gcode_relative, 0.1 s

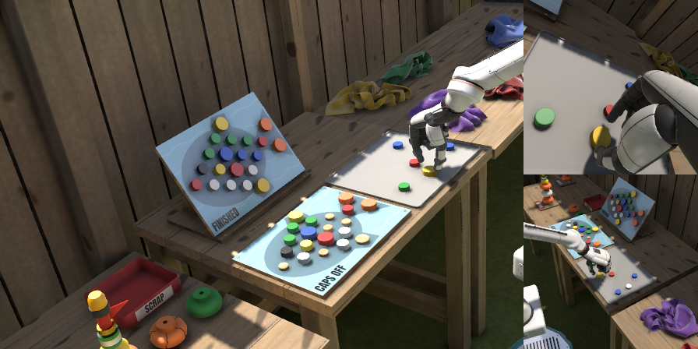R 529 75 865, 0 0 -100, 99 -15 0, 28, tips 21 32 177, 22 101 178, 9 61 105, -14 57 94, -30 55 85. Base. Camera -575 1289 1764, 75 -46 -47, -58 -80 -16

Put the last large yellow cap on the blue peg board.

G91 G1 X0.0 Y0.2 Z-6.1 A0.0 B0.0 C0.0 S28.2
